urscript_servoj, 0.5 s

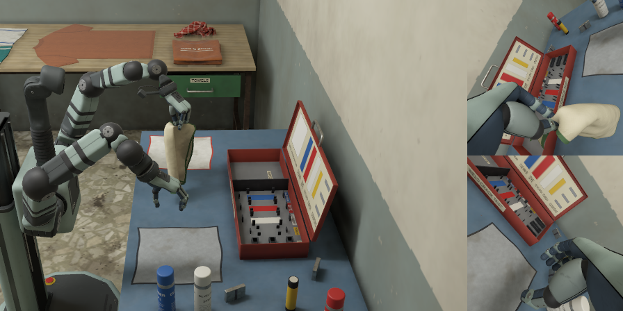R joints 170 36 38 76 77 -38 -61, 470 -342 210, 0 1 -100, 100 0 0, 53, tips 12 7 104, 18 72 106, 3 73 105, -11 73 102. L joints 159 2 48 57 46 -64 -45, 499 18 262, 0 -1 -100, -81 58 0, 0, tips 10 -30 105, 15 -40 105, 5 -38 52, -8 -36 46. Torso joints 455. Base. Camera 528 -1606 1132, 8 85 -52, 100 -8 3
servoj([2.9697, 0.6309, 0.6712, 1.3286, 1.3417, -0.6657, -1.0686]) # right
rq_move(88) # right
set_thumb([0.012, 0.007, 0.104]) # right
set_index([0.018, 0.072, 0.106]) # right
set_middle([0.003, 0.073, 0.105]) # right
set_ring([-0.011, 0.073, 0.102]) # right
servoj([2.7819, 0.0335, 0.8291, 0.9899, 0.8084, -1.1143, -0.7924]) # left
rq_move(255) # left
set_thumb([0.010, -0.030, 0.105]) # left
set_index([0.015, -0.040, 0.105]) # left
set_middle([0.005, -0.038, 0.052]) # left
set_ring([-0.008, -0.036, 0.046]) # left
set_torso([0.455])
set_base([0.000, 0.000, 0.0000])

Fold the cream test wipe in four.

set_thumb([0.013, 0.007, 0.105]) # right
set_ring([-0.011, 0.072, 0.102]) # right
set_thumb([0.018, -0.069, 0.082]) # left
set_index([0.022, -0.007, 0.079]) # left
